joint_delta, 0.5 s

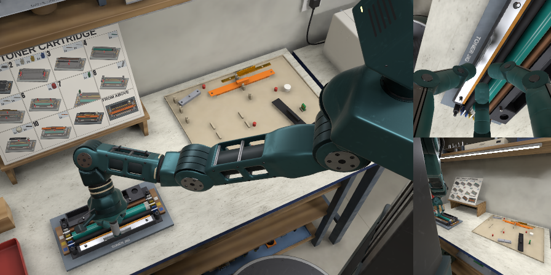R joints -20 48 41 36 -113 61, 522 228 96, -3 1 -100, 83 -55 -3, 18, tips 0 -17 153, 15 9 153, -15 9 152. Torso joints 707. Base. Camera 36 581 1252, 30 -51 -80, -85 -53 3

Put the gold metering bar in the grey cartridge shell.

R582429865672503806501t500500500i500500500m500500500 B500500500
